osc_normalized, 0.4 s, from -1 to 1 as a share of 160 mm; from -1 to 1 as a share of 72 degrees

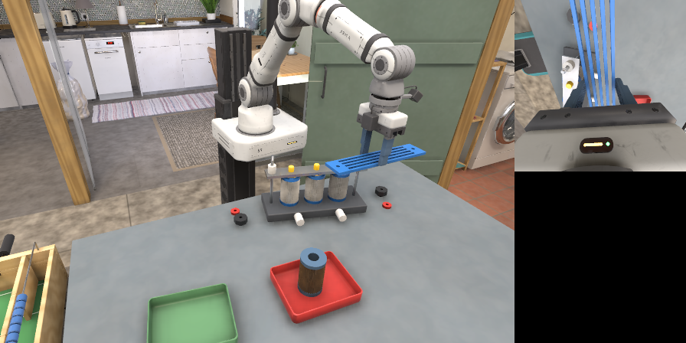R 681 16 204, 1 0 -100, 100 -4 1, 55. Camera 1187 -577 583, -76 40 -51, 46 89 0

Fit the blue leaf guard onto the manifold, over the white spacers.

[-0.422, -0.392, 0.134, 0.001, -0.003, -0.154, 0.17]
